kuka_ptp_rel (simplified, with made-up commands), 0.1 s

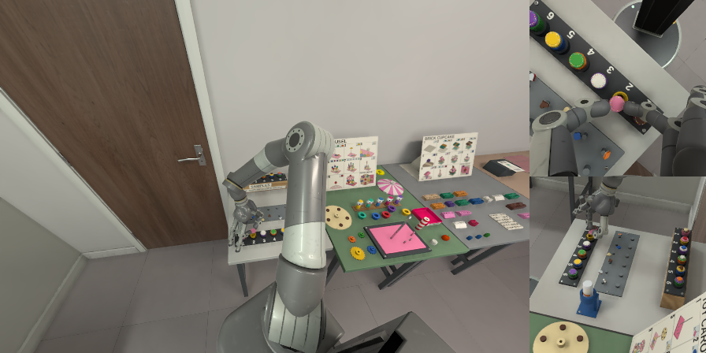R joints 47 45 46 115 -63 71 -98, 449 -99 52, -32 -8 -94, -26 97 0, 19, tips 0 -24 158, 30 118 163, 0 18 160, -30 115 164. Torso joints 748. Camera 12 112 825, 63 -41 -66, -54 -84 0

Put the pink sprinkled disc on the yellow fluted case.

PTP_REL {A1 0.01, A2 0.00, A3 0.02, A4 0.29, A5 -0.05, A6 -0.26, A7 0.34}
GRIP(15.1)
